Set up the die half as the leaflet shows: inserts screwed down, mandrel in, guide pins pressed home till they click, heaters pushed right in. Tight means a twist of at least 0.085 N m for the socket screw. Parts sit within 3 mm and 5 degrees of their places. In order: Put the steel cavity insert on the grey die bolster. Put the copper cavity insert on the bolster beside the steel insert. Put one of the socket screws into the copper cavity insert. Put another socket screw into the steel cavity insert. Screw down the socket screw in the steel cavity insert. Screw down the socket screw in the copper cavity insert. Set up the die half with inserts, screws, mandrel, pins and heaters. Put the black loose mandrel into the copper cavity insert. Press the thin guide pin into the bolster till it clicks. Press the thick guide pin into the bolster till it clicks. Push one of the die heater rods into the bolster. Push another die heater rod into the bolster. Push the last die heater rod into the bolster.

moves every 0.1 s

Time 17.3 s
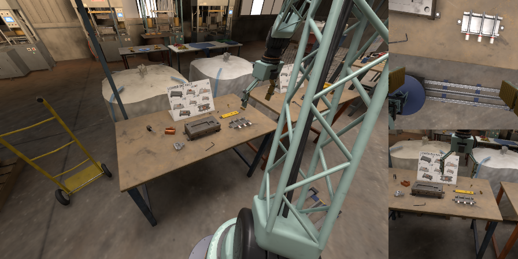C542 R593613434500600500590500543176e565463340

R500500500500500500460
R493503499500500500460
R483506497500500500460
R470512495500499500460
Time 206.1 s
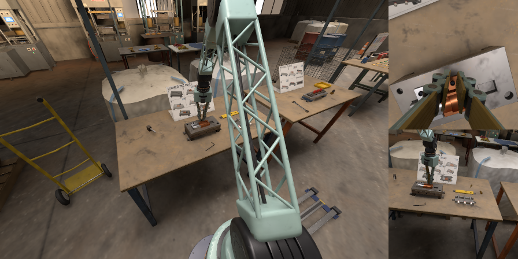C542 R513667469500600500600500504014e525500385

R496500499500459500500
R496500499500457500500
R497500498500457500500
R497500498500457500500
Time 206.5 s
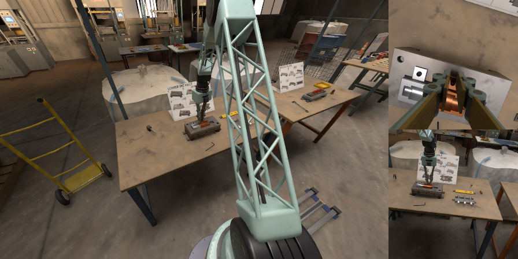C542 R511667468500600500578500562014e524500385

R497500497500459500500
R498499498500473500500
hold
hold
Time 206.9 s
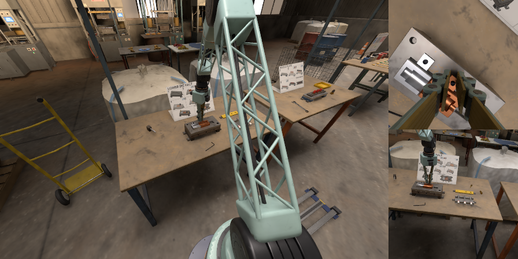C542 R511667468500600500555500584014e523499385

hold
R501501500500501500486
R501501500500503500500
R501500501500517500500
R502500502500533500500
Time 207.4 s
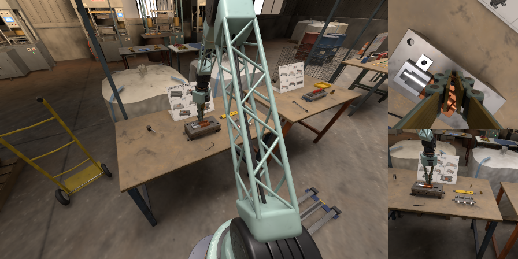C542 R511667468500600500563500578008e523499385

R503500502500542500500
R503500502500543500500
R503500501500543500500
R504500501500543499500
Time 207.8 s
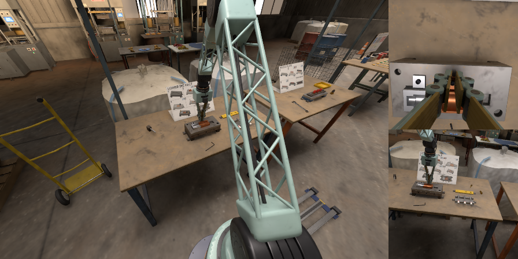C542 R512667469499600500596501526007e524500385

R503500500500537499510
R502500500500523499506
R500500500500503500500
R498501500500480500500
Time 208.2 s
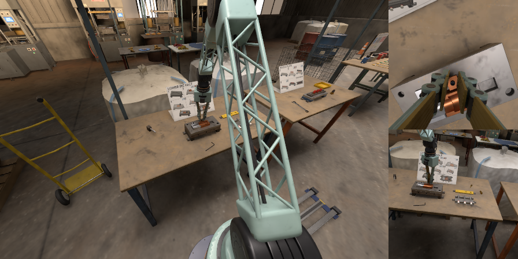C542 R513667469500600500600500493018e525500385

R497500500500464500500
R496500499500458500500
R496500499500457500500
R497500498500457500500
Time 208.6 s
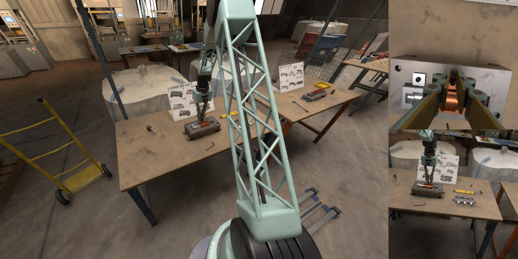C542 R512667468500600500588500548014e524500385

R497499497500457500500
R498500497500464500486
R499500499500480500500
R500500500500501500500
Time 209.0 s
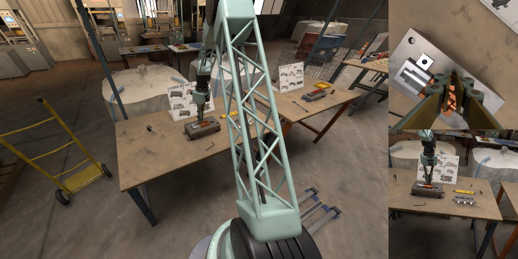C542 R511667468500600500555500584008e523499385

R501500501500523500500
R502500502500537500500
R503500502500543500500
R503500502500543500500
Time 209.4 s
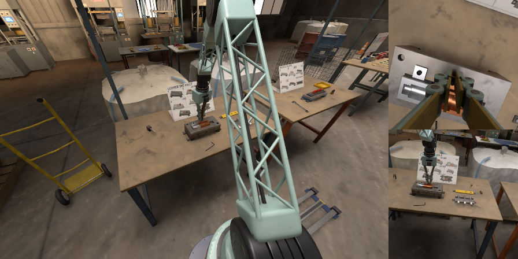C542 R512667468500600500586500551007e524500385

R504500501500542500500
R504500501500543500500
R503500500500534499510
R501500500500517499506
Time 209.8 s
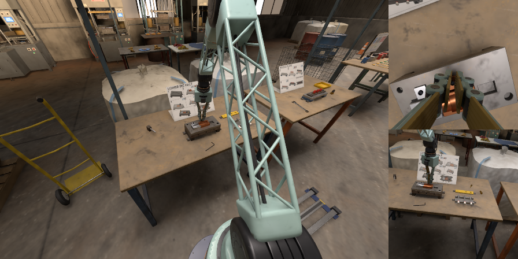C542 R513667469499600500600501495007e525500385

R499500500500496499500
R498501500500475500500
R496501500500461500500
R496500499500457500500
